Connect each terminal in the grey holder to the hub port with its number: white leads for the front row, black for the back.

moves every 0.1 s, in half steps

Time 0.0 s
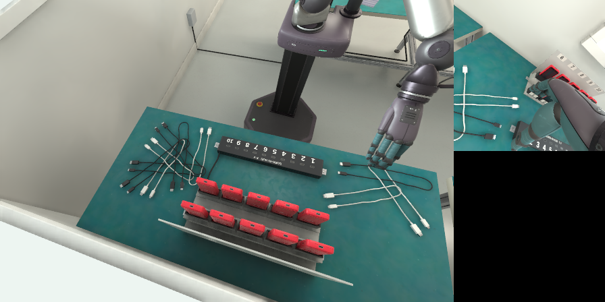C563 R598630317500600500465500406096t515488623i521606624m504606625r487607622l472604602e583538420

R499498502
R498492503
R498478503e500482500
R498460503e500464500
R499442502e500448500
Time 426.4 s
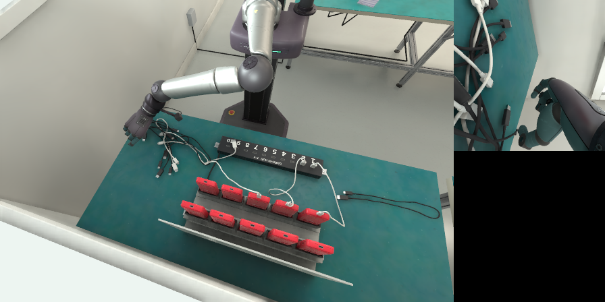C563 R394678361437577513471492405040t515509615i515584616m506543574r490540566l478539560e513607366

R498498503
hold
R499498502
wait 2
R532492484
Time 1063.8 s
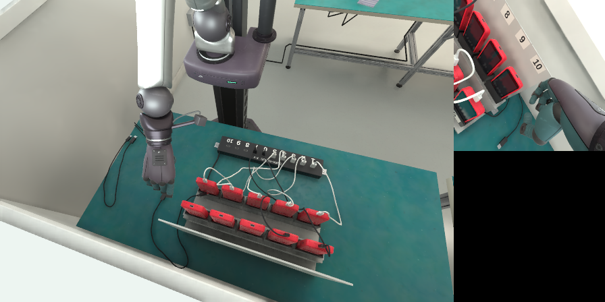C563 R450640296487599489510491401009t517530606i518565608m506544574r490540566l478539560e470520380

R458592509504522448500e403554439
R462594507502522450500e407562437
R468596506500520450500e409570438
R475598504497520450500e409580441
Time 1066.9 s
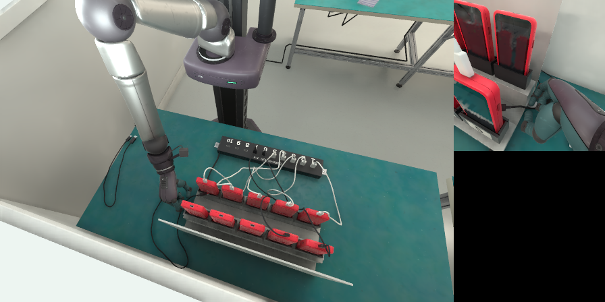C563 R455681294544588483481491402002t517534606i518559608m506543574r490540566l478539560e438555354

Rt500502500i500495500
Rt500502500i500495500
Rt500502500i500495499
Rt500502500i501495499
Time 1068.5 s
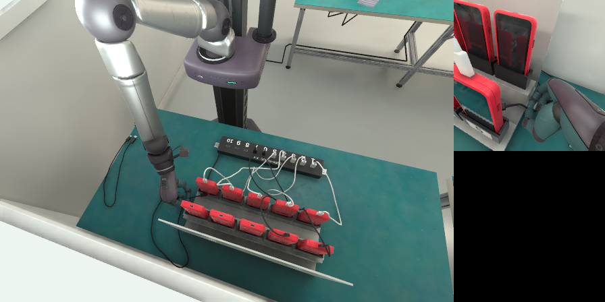C563 R455681294544588483481491402000t518540606i519550607m506544569r490540561l479540555e438555354

Rm500500497r500500497l500500498
Rm500500497l500501498
R495498504m500500497r500501498l500501498
R477494511m500500497l500501498
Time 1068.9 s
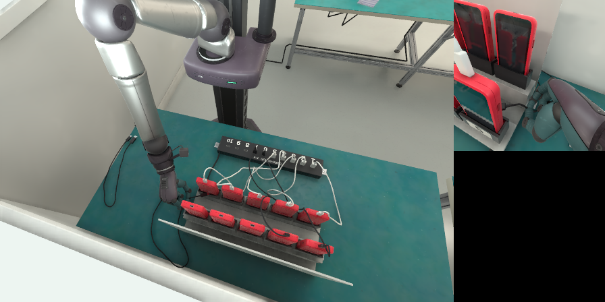C563 R455681294544588483481491402000t518540606i519550607m506544565r490541558l478541553e438555354

R457490518m500501498r500501498l500501498
R441488526r500501499
R433490530m500501499
R431492536500500503500r499502499
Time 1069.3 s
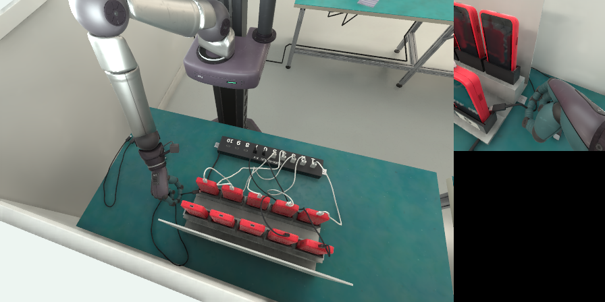C563 R446679297544588483481491402000t518540606i519550607m506545563r490542556l478542551e435554357

R426496543501502508500
R426502550502502514500
R424506556503502517500
R426512557504502518500
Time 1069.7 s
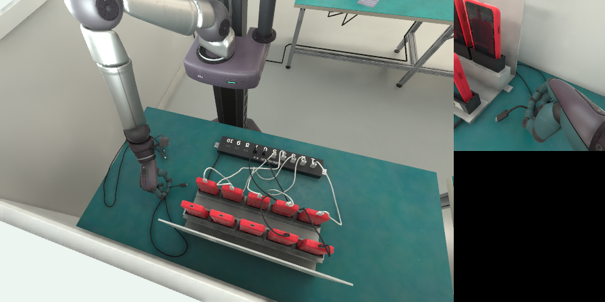C563 R435680304538591484480491402000t518540606i519550607m506545563r490543556l478542551e431553361

R429514557505502521500
R434518553505500524500
R439520549506498529500
R444524546506496532500
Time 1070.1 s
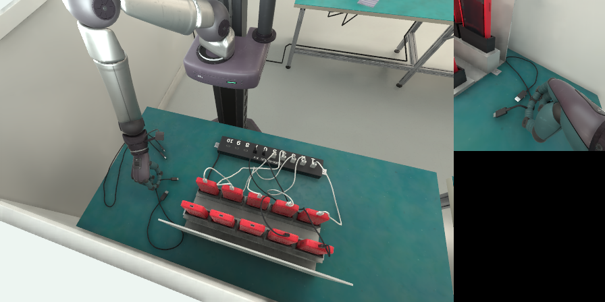C563 R424683312526595486482491402000t518540606i519550607m506545563r490543556l478542551e429552363

R448528544507494535500
R449530542507494535500
R454528538505494534500
R467520528504496525500
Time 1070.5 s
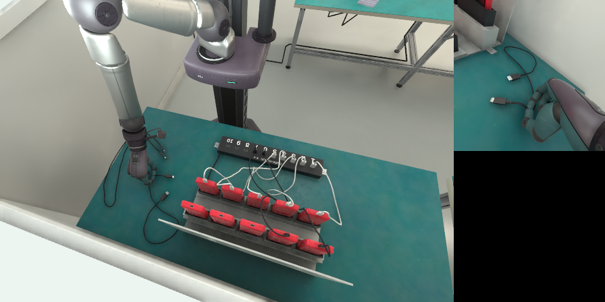C563 R416687318510599490486491401000t519540606i519550607m506545563r490543556l478542551e430554361

hold
R492504507
hold
hold
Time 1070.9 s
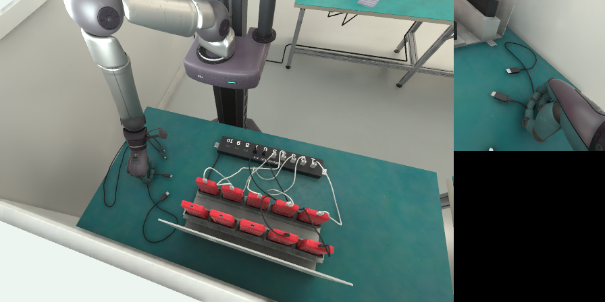C563 R414688320505599491487491401000t519540606i519550607m506545563r490543556l478542551e431554360

hold
hold
hold
R502498501
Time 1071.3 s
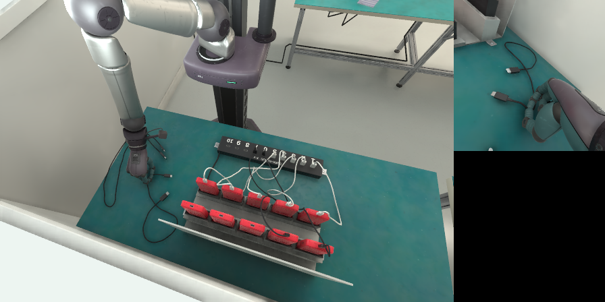C563 R414688320505599491487491401000t519540606i519550607m506545563r490543556l478542551e431554360

R503498500
hold
hold
hold
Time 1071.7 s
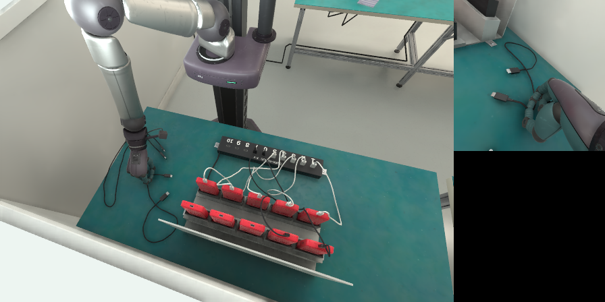C563 R414688319505599491487491401000t519540606i519550607m506545563r490543556l478542551e431554359

hold
R500502503t500506496i501494495m500500501r500500501l500500501
R500500503t499498500i499505499m500499505r500500503l500500503
R500490503t499491499i498514500m500497508r500499506l500499505
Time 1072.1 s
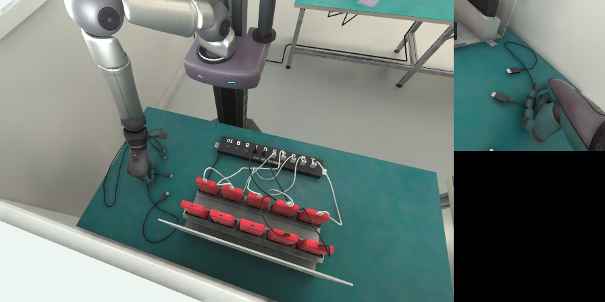C563 R414689320505599491487491401000t518539605i521553607m506544566r490543558l478542553e431555359

R502474501500498500500t498494501i496509501m500499508r500498505l501498504
R510458500499490502500t500490503i497510501m500500506l501499503
R521448498499480504500t500495501i498505500m500501504r500500502l500500502
R537446497499472504500r500500502l500500502
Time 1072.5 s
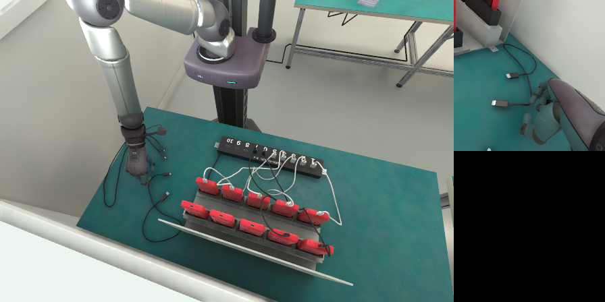C563 R416683319505599491493491401010t517529607i517565608m506543574r490541563l478540557e432551361

R548448496501466506500r500500502
R555454496501464506500r500500502
R554462495500464507500r500500502l501500501
R541474498499474504500
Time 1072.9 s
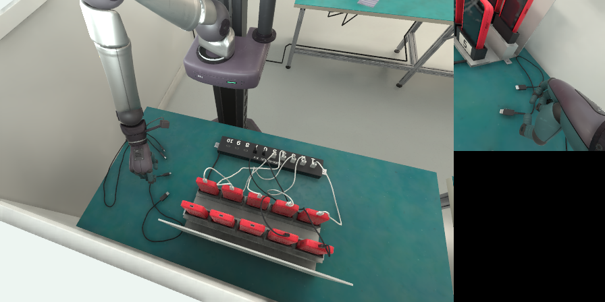C563 R423676318503600492511491401011t518529606i517566608m506544574r490541565l478540559e437544364

Rr500499501l500499501
Rl500499501
hold
R502498501
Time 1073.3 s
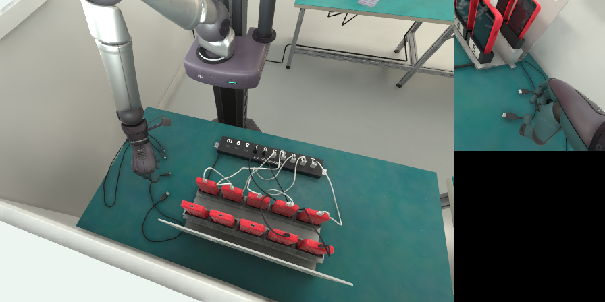C563 R425675318503600491516491402011t518529606i517566608m506544574r490540566l478539560e438543364

hold
hold
hold
hold
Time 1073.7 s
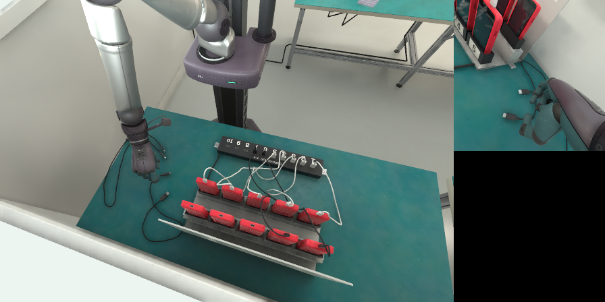C563 R425675318503600491516491402011t518529606i517566608m506544574r490540566l478539560e439542364

hold
hold
hold
hold
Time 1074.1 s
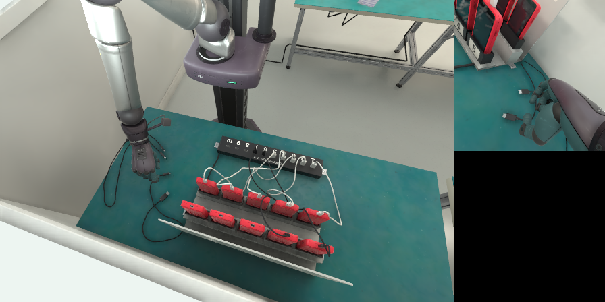C563 R425675318503600491516491402011t518529606i517566608m506544574r490540566l478539560e439542364

hold
hold
hold
hold
